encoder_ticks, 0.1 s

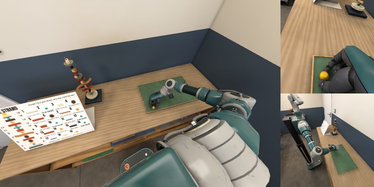R joints 8 67 -34 91 111 -58 -57, 369 -286 24, -31 21 -93, 55 83 0, 8, tips 15 30 125, 16 61 126, 7 43 72, -10 40 64, -22 39 58. Torso joints 727. Base. Head -28 55. Camera 116 -39 688, 51 -26 -82, -46 -89 0
2136,2807,1659,3078,3316,1383,1394,8,15,30,125,16,61,126,7,43,72,-10,40,64,-22,39,58,727,0,0,2048,1734,2671

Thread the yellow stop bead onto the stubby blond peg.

2136,2807,1659,3077,3316,1384,1393,0,15,33,124,16,58,124,7,43,70,-10,40,63,-21,40,57,727,0,0,2048,1735,2671
